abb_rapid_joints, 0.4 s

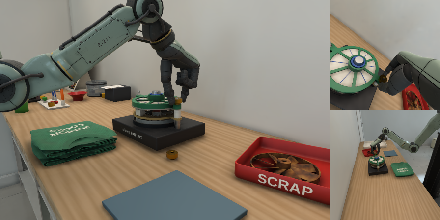R joints 32 24 101 13 -90 -18, 630 -272 138, 0 0 -100, 98 -18 0, 14, tips 19 33 149, 21 77 150, 8 55 76, -13 51 68. Torso joints 646. Base. Camera 81 -676 269, 75 62 -24, 63 -77 -2
MoveAbsJ [32.3,24.0,100.6,12.9,-89.5,-17.7], vmax, fine, tool0;
g_MoveTo 13.9;
Set_thumb [19.2,32.9,148.9];
Set_index [20.5,77.3,150.1];
Set_middle [8.2,54.5,75.8];
Set_ring [-13.4,51.4,68.2];
Set_torso [646.1];
Set_base [0.0,0.0,0.0];

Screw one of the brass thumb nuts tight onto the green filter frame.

MoveAbsJ [32.3,24.0,100.6,13.0,-89.5,-17.7], vmax, fine, tool0;
g_MoveTo 15.8;
Set_thumb [4.1,33.2,148.9];
Set_index [35.0,77.0,150.2];
Set_middle [8.2,54.5,80.2];
Set_ring [-13.4,50.2,72.1];
Set_base [0.1,0.0,0.0];
